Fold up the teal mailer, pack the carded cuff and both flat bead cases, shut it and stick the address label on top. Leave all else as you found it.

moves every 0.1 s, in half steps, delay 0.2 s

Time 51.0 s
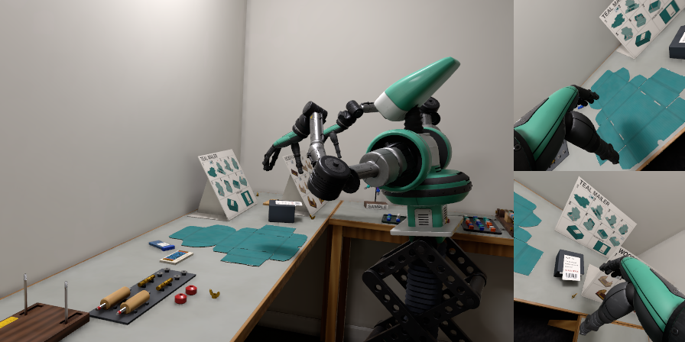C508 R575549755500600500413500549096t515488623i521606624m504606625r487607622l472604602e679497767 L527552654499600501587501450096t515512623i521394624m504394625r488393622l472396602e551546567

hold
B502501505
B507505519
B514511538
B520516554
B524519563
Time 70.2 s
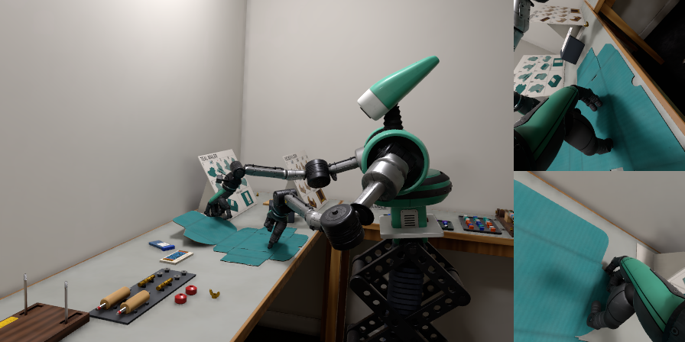C508 R470612711517598486414521547026t516519606i516577608m506544575r490540566l479539560e565567732 L520617660468594511480505402061t513492624i522415625m506417625r490460565l479460559e559576553

R542444499490454507500i500495498
R540454503490448507500i500494498m499501500
R538466504490442509500
R533478504490440509500i501494498
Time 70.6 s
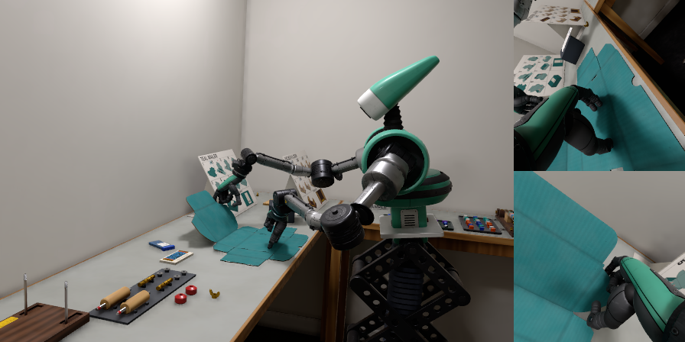C508 R479599710515598485404518521026t516519606i516577608m507543574r490540566l479539560e573568744 L520617660468594511480505402061t513492624i522415625m506417625r490460565l479460559e559576553

R531482505490438509500m500501501
R526486505490438509500
R521490507492438507500i500496499m500500501
R517494506493438506500
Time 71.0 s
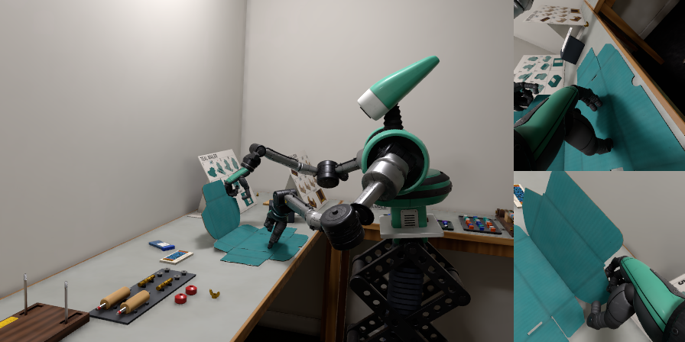C508 R486594711515598485403512478025t516519606i517574607m506544574r490540566l479539560e579569751 L520617660468594511480505402061t513492624i522415625m506417625r490460565l479460559e559576553

R515494505496438505500i500497500
R514496504496438505500i500498500
R510496502498438505500i500499500
R505498502499438506500
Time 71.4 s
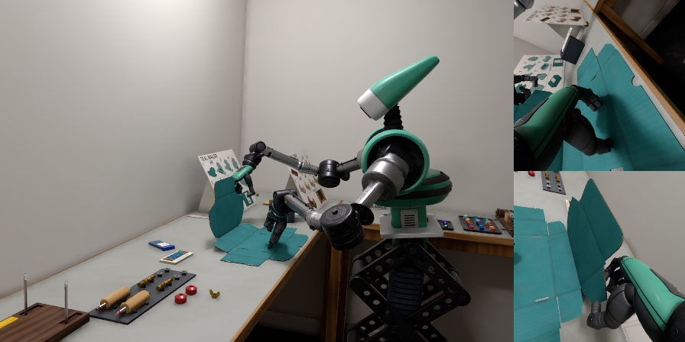C508 R491592712516598489421506439024t516519606i517573607m506544575r490540566l479539560e578568751 L520617660468594511480505402061t513492624i522415625m506417625r490460565l479460559e559576553

R502500501503438508500
R499502497503438508500i500499500
R497502497506438507500i500500499
R489510486506448507500
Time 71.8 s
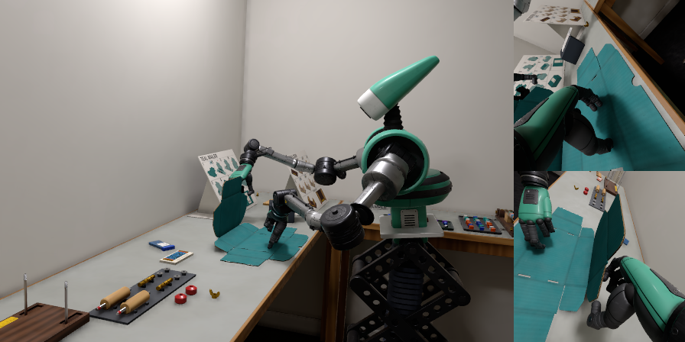C508 R493591713514599496454503411025t516519606i517573607m506544575r490540566l479539560e572564746 L520617660468594511480505402061t513492624i522415625m506417625r490460565l479460559e559576553

R477524468506466507500
R467546461506484507500i499501501
R463568470507500508500i499502501
R468582483505510504500
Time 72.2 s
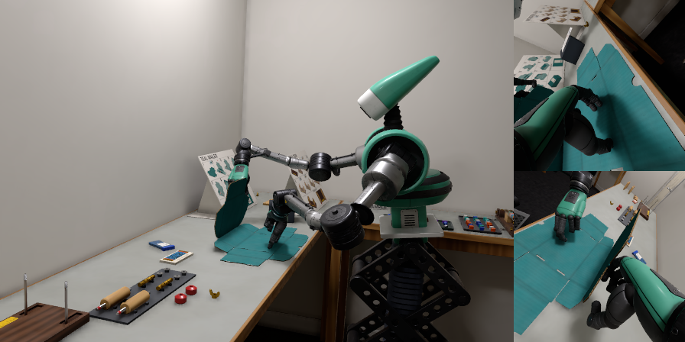C508 R490594709509600503484505401024t516519606i517572606m506544575r490540566l479539560e566560738 L520617660468594511480505402061t513492624i522415625m506417625r490460565l479460559e559576553

R476586494502516501500
R484584497499520497500
R491582500496520494500
R495566502497516492500
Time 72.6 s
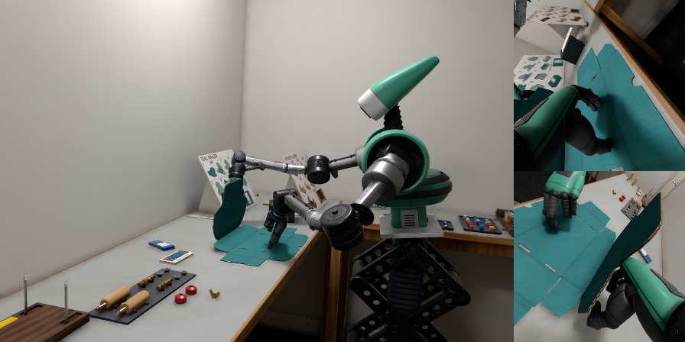C508 R485609705508600505478507403025t516519606i516574607m506544575r490540566l479539560e565565734 L520617660468594511480505402061t513492624i522415625m506417625r490460565l479460559e559576553

R495536502
hold
R496506500
hold
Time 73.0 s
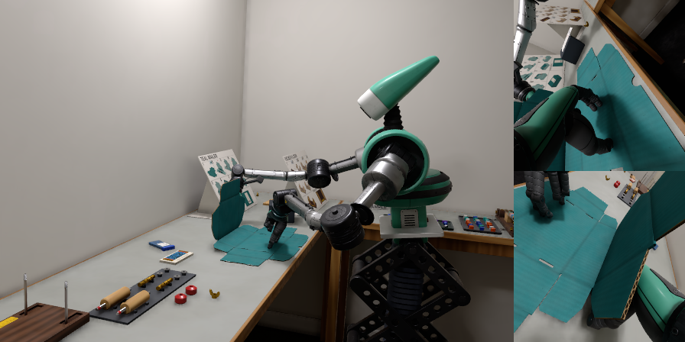C508 R485619705512599502470506405025t516519606i516574607m506544575r490540566l479539560e565566731 L520617660468594511480505402061t513492624i522415625m506417625r490460565l479460559e559576553

R500512500499504497500
R505522498497508492500
R511522496494510489500t501501500
R518508495492508488500e510508513
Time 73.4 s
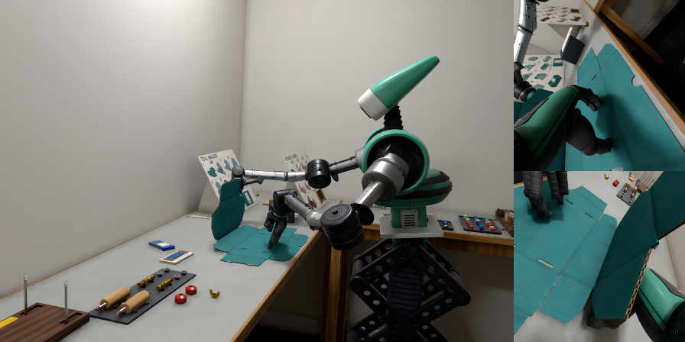C508 R486620705515599501467506406025t516519606i516574607m506544575r490540566l479539560e565567731 L520617660468594511480505402061t513492624i522415625m506417625r490460565l479460559e559576553

R522488495491502490500e514508524
R525476494489496495500
R530470487491488500500
R540466483495480506500
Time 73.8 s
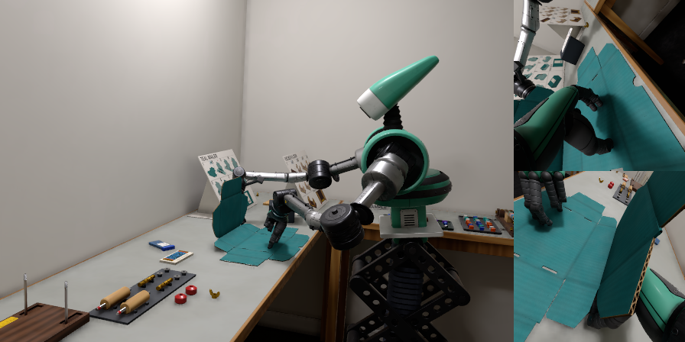C508 R490618705521598494464502407024t516520606i516574607m506544575r490540566l479539560e567568734 L520617660469594512479505402061t513493624i523416625m506417625r490460565l479460559e559576553

R551468479503478512500i500501501
R561472477515480520500t501499501
R568482476522488523500t500499500
R572498477524500524500
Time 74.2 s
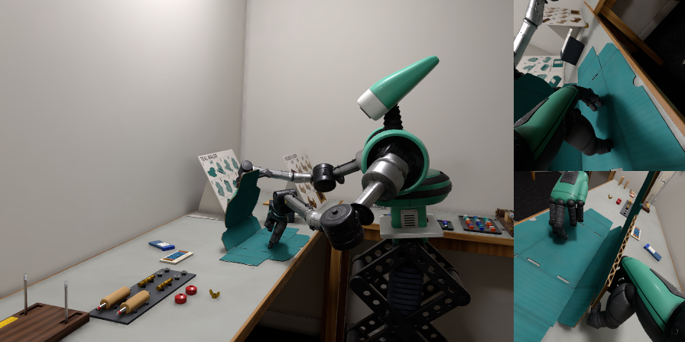C508 R499610701513599498476501403025t517520606i516575608m506544575r490540566l479539560e575573743 L520617660469594512479505402061t513492624i523416625m506417625r490460565l479460559e559576553

R566512479517510521500t499500500
R557524480509512515500i500499500
R545530483503510508500
R534528487500506500500
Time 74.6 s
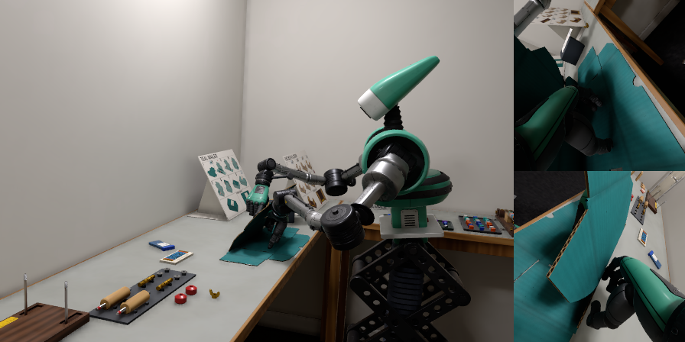C508 R511611698498599510470509405026t516519607i516576608m506544575r490540566l479539560e589579753 L520617659468594512479505402061t513492624i523415625m506417625r490460565l479460559e559576553

R521522492499504497500i500498500
R514520493500500496500t501500500
R504512500499496493500
R491500505498494490500
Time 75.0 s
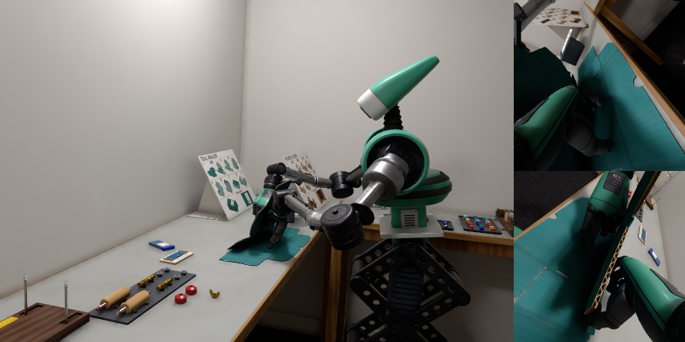C508 R515613696496599510465508407025t515519606i516575607m506544575r490540566l479539560e593580754 L520617660469594512479505402061t513492624i524416625m506417625r490460565l479460559e559576553

R469486521493494490500t502500500
R443472540487494490500t501500500i501498500
R427476561481500489500
R424492573477510492500t499500500
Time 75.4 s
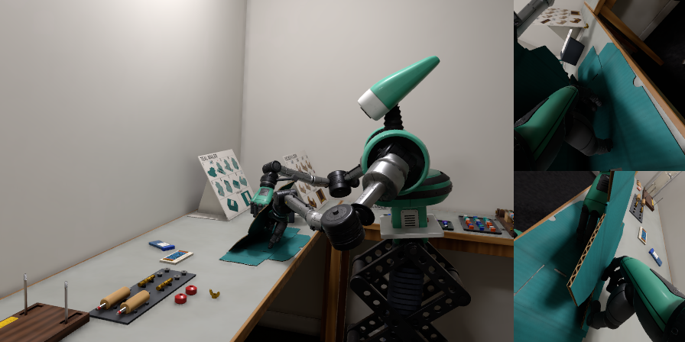C508 R510610700502600505468505405025t517519606i516574608m506544575r490540566l479539560e588578752 L520617659468594512479506402061t512492624i524415625m506417625r490460565l479460559e559576553

R435506581477520497500
R456512583481524503500i499501500
R484512585487526505500
R510508590493530506500e558504546
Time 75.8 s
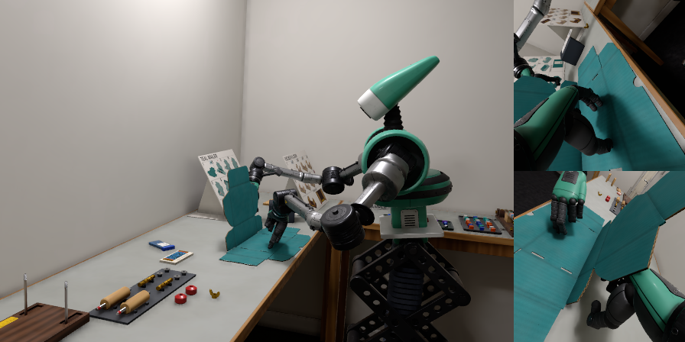C508 R498609715505599489458492409025t516519606i517574608m506544575r490540566l479539560e584575751 L520617659469594512479506402061t512492624i524416625m506417625r490460565l479460559e559576553

R530496579497530507500
R542484558499528506500
R552468532499528506500
R560452512501528507500
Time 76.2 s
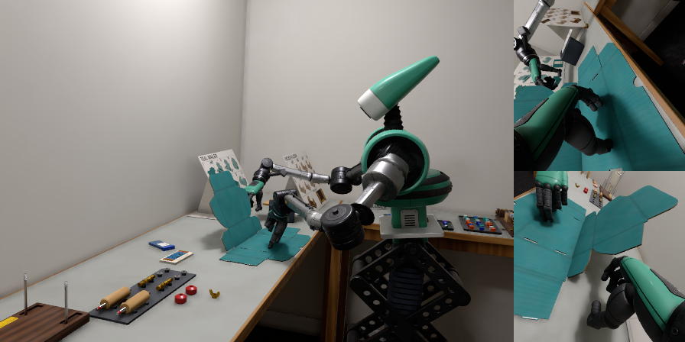C508 R503608730497599485441486420025t516519606i516574608m506544575r490540566l479539560e598576761 L520617660469594512479505402061t513492624i524416625m506417625r490460565l479460559e559576553

R562450499500526504500
R548460495498520504500
R526476496499512502500
R507492499
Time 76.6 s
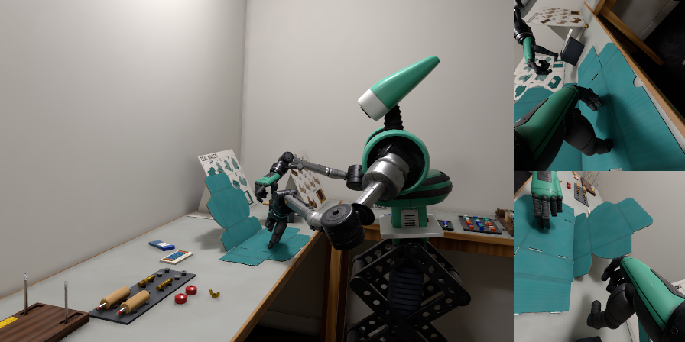C508 R516598732490599486428483432025t516519606i516574608m506544575r490540566l479539560e616572769 L520617660469594512479506402061t512492624i524416625m506417625r490460565l479460559e559576553

hold
hold
hold
hold
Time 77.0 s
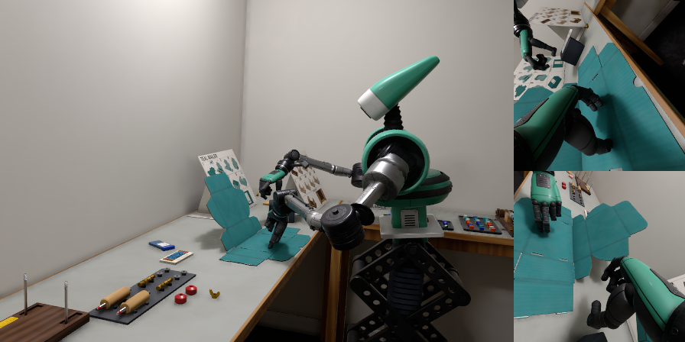C508 R517597731489598486427483434025t516519606i516574608m506544575r490540566l479539560e618571770 L520617660469594512479506402061t513492624i524416625m506417625r490460565l479460559e559576553

hold
R491506500
R488506501
hold
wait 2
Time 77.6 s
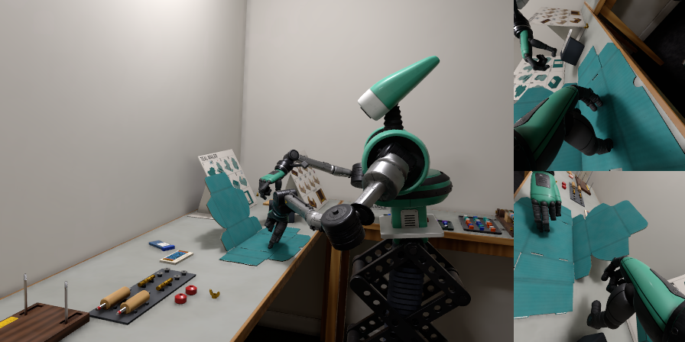C508 R517597731489598486427483434025t516519606i516574608m506544575r490540566l479539560e617572770 L520617660469594512479506402061t512492624i524416625m506417625r490460565l479460559e559576553

R496506500
L491534496
Re503490497 Le510498502
Re502482495 Le514490504
R493504501e503478493 L491536496e515484507
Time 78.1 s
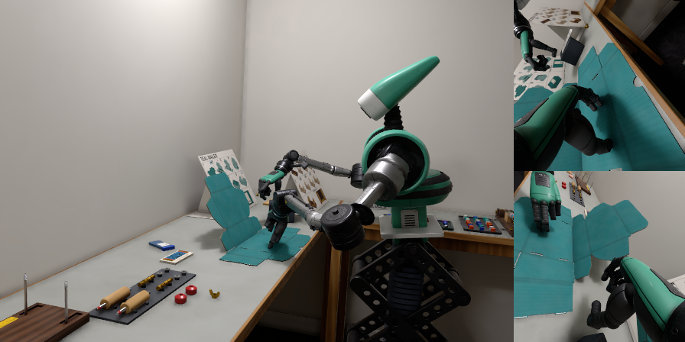C508 R517597731489598486427483434025t516519606i516574608m506544575r490540566l479539560e617571770 L520617660469594512479506402061t512492624i524416625m506417625r490460565l479460559e559576553

R496508500e504480491 Le515484507
Re505478489 L492536494e516480507
Re506474487 Le518478508
Re506472487 Le517474510
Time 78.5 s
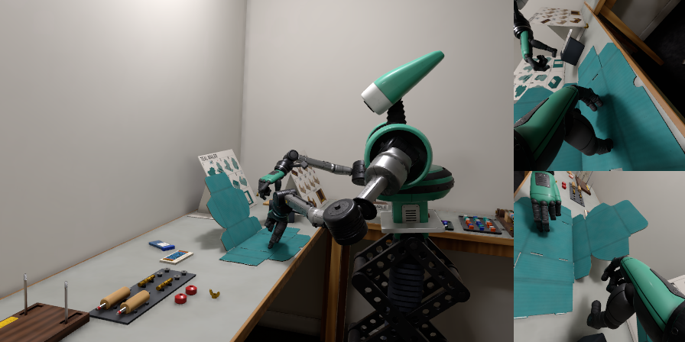C508 R517597731489598486427483434025t516519606i516574608m506544575r490540566l479539560e618567768 L520617660469594512479506402061t513492624i524416625m506417625r490460565l479460559e562571554

Re506470487 Le517474512
Re504470486 Le517474512
Re504470486 L493536492498500499500e516474514
Re504470486 Le516474514
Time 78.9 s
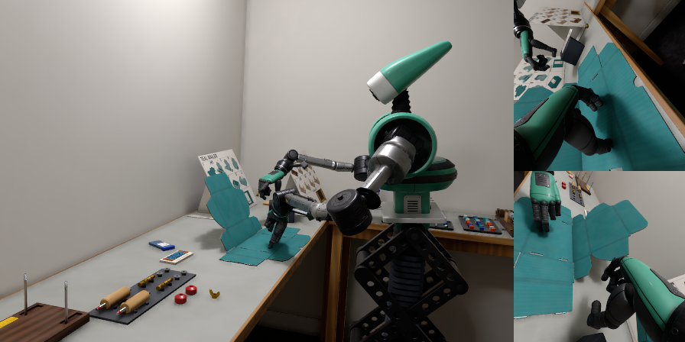C508 R517597731489598486427483434025t516519606i516574608m506544575r490540566l479539560e619561765 L520617660469594512479506402061t513492624i524416625m506417625r490460565l479460559e564564556

Re502470486 Le515474515
Re502470486 Le514474517
Re502470486 Le512476516
R496504500e501474487 L494534493e512480516
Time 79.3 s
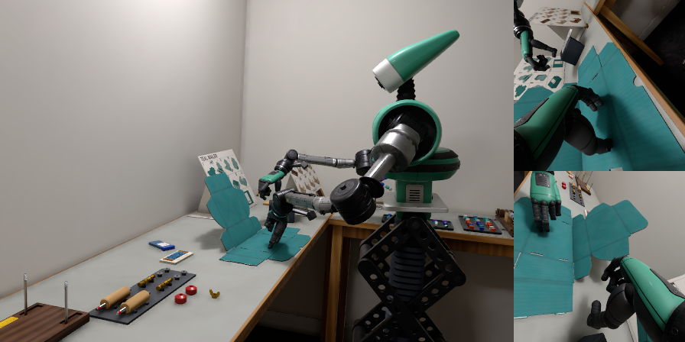C508 R517597731489598486427483434025t516519606i516574608m506544575r490540566l479539560e620554762 L520616660469594512479506402061t513492624i524415625m506417625r490460565l479460559e566557558

R496504500e500480489 Le511486514
Re500484491 Le508490512
R493502501
R495500502e499492497 L493532492e506500507
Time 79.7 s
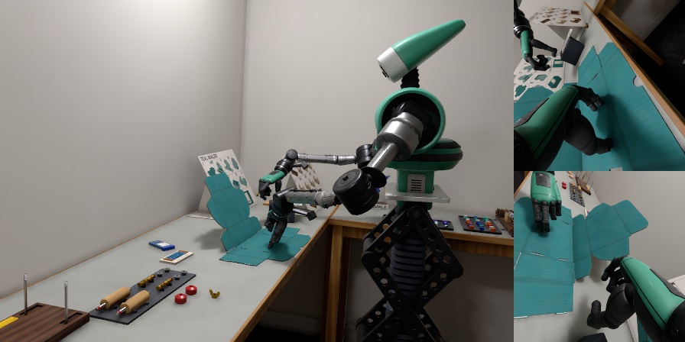C508 R517597731489598486427483434025t516519606i516574608m506544575r490540566l479539560e620550760 L520616660469594512479506402061t513492624i524415625m506417625r490460565l479460559e568552560

Le506504507
R493500501
hold
hold
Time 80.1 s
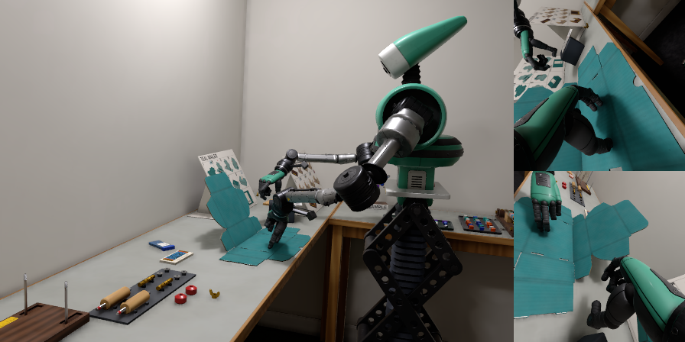C508 R517597731489598486427483434025t516519606i516574608m506544575r490540566l479539560e620549760 L520616660469594512479506402060t513491624i524415625m506417625r490460565l479460559e568551561

hold
R500504485501512498500 L493516490498504499500
R506506463501526498500 L493502490498506499500t502496500i500503500m500502499
R517506429501530498500 L488486492498506495500t502487499i500509500m500507499r500500498l500500499
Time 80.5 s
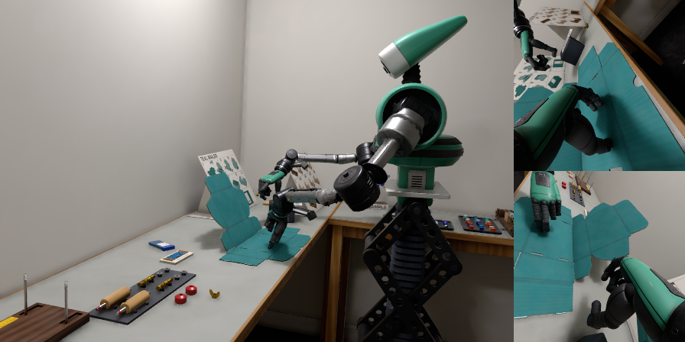C508 R517597731489599487425483436025t516519606i516574608m506544575r490540566l479539560e621549760 L520616660469594512478505403060t513490624i524414625m506417625r490460565l479460559e568551560

R527502400503526499500 L481476494496506489500t502476497i499515499m500512498r500500497l500500497
R537502374503526499500 L458478496491504476500t502471494i499517498m500515497r500500497
R540502362502528501500 L438492496485502465500t500509501i500498500m500497501r500500502l500500502
R532502385500526500500 L443498501488500468500r500500502l500501503
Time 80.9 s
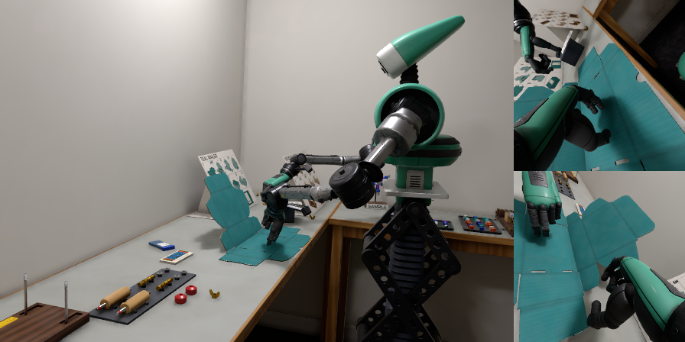C508 R522598712488599491414485451025t516519606i516574608m506544575r490540566l479539560e626552758 L516614658478597509475504403023t516467622i523429624m506429623r490460563l479460556e564549563

R514502440 L471500500495500482500r500500502
L494500499r500500501
Lr500500501
R503500497 L502498501500500500500
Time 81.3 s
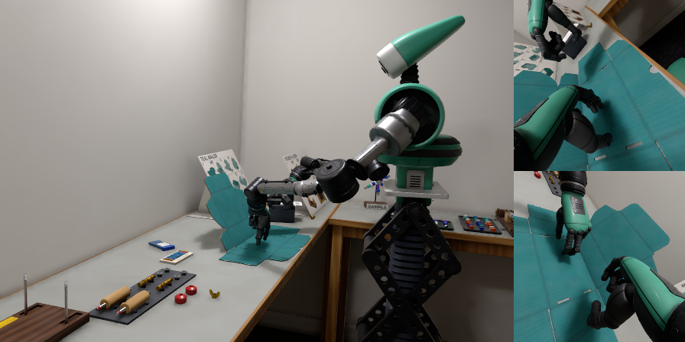C508 R525599697487599492409485462025t516519606i516574608m506544575r490540566l479539560e627559752 L509614658493600504474503403049t515485624i523421625m506421625r490460565l478461559e558549572

R517510446502512501500 L493504501498500495500
R539524377503528499500 L480508504496500489500
R553532333504538500500 L477510507495500487500
R548538339504540502500 L485506504
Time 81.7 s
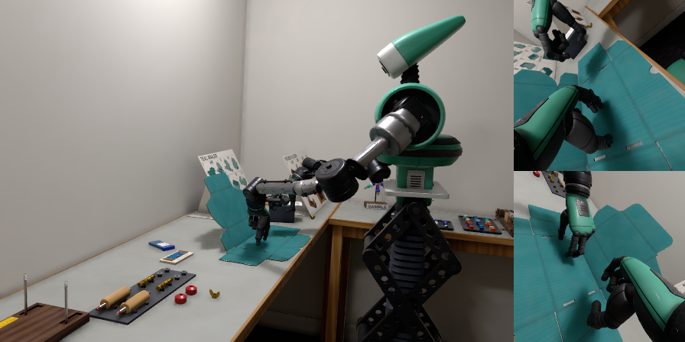C508 R529601686487599494406486469025t516519606i516574608m506544575r490540566l479539560e629565743 L508614659497600503474502403050t515486624i523421625m506421625r490460566l478461559e557549575

R540544362504536502500
R533544392502528501500e511526397
R526540417502520501500e493510438
R514540449502512501500e490504469
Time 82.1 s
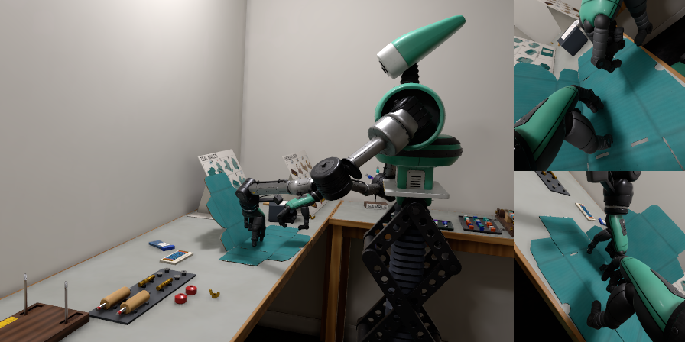C508 R538609657486599499401486494025t516519606i516574608m506544575r490540566l479539560e633576716 L506615659500600502474502403050t515486624i523421625m506421625r490460566l478461559e555548579

R507542475500506500500e495502482
R501542492
R501538498
R502522501500500500500
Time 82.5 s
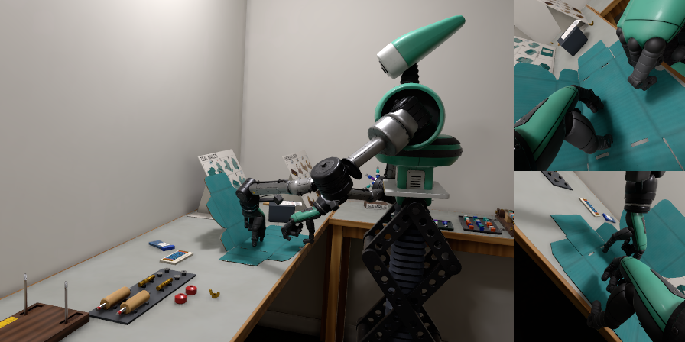C508 R540618650486599500401486500025t516519606i516574608m506544575r490540566l479539560e631576711 L506615659500600502474502403050t515486624i523421625m506421625r490460566l478461559e555548579

R502508501
hold
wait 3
R502498501
R504496500
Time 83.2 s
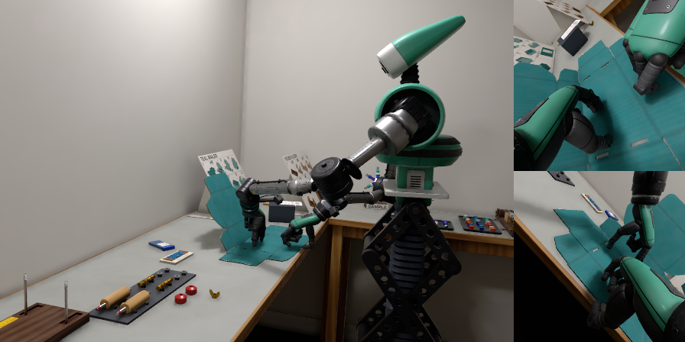C508 R540621650486599500401486500025t516519606i516574608m506544575r490540566l479539560e632576711 L506615659500600502474502403050t515486624i523421625m506421625r490460566l478461559e555548579

R504496500
hold
hold
hold
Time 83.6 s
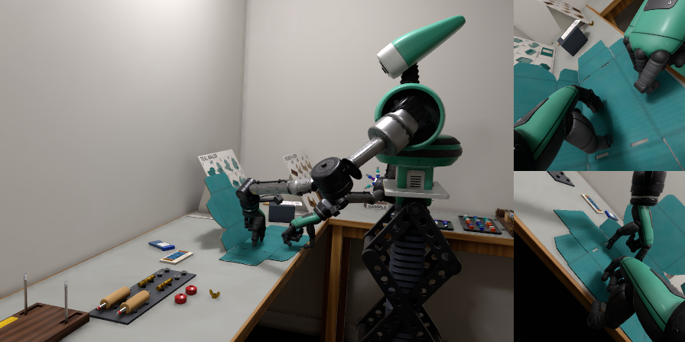C508 R540620650486599500401486500025t516519606i516574608m506544575r490540566l479539560e632576711 L506615659500600502474502403050t515486624i523421625m506421625r490460566l478461559e555548579

L500508500
L500516500
L501522498
L501522498
L501524498t499499500
hold
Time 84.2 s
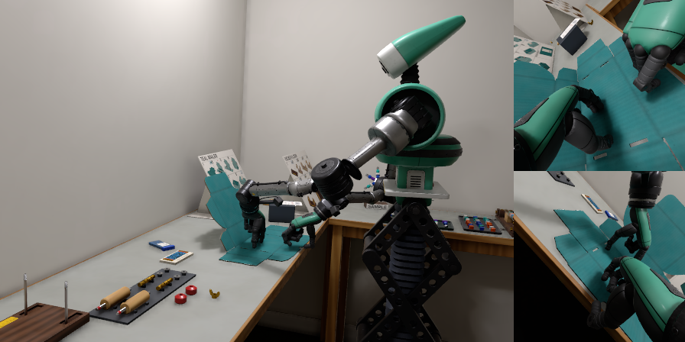C508 R541620650486599500401486500025t516519606i516574608m506544575r490540566l479539560e632576711 L506617659500600502475502403050t516487624i523421625m506421625r490460566l478461559e555549580

Li500499501m501498501
Lt499497500i500498501
hold
L502528495t498496501
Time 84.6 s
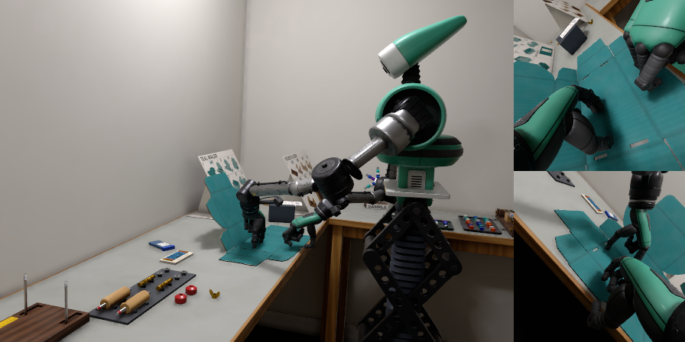C508 R541620650486599500401486500025t516519606i516574608m506544575r490540566l479539560e632576711 L506617660500600502475502403051t516488624i524422625m506422625r490460566l478461559e555549581

L502530496
L502532496i500497501m500497501
L502534496t497496500
hold
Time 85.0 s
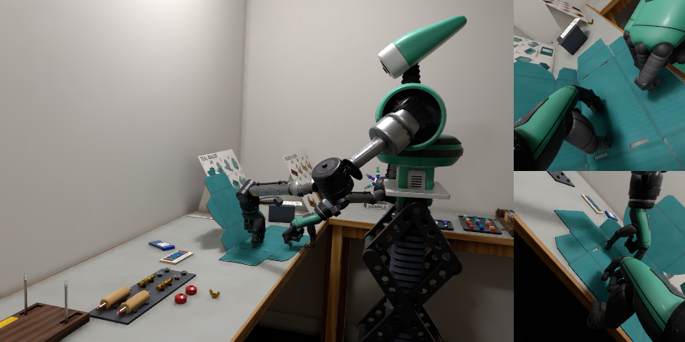C508 R541620650486599500401486500025t516519606i516574608m506544575r490540566l479539560e632576711 L506617660500600502475501403050t516487625i524422625m507421625r490460566l478461559e555549581

L502536496
hold
Lt496495499
Li500496500
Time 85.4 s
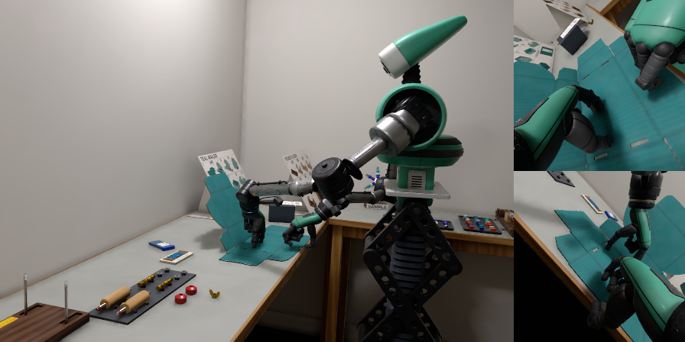C508 R541620650486599500401486500025t516519606i516574608m506544575r490540566l479539560e632576711 L506617660500600502475502403050t516487625i524422626m507421625r490460566l478461559e555549581

Lt496495500
hold
R495506502 Lt496494500i499496500
R495510502 Lt495494500m499497501
R495512502
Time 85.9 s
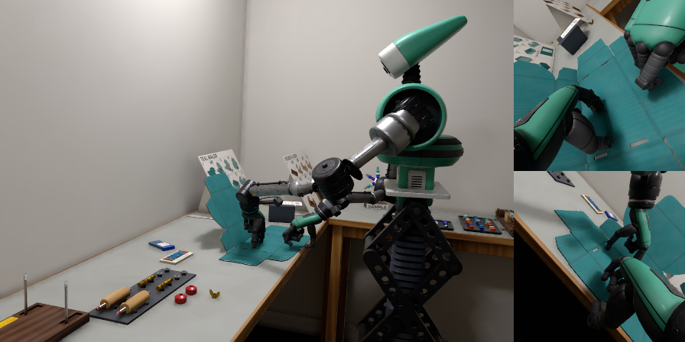C508 R541620650486599500401486500025t516519606i516574608m506544575r490540566l479539560e632576711 L506617660500600502475502403051t516487624i524421625m507421625r490460566l478461559e555549581

R496510500
R496508500 Lt495494500i500496501
R495508502
R495506502 Lt495493500i500495501
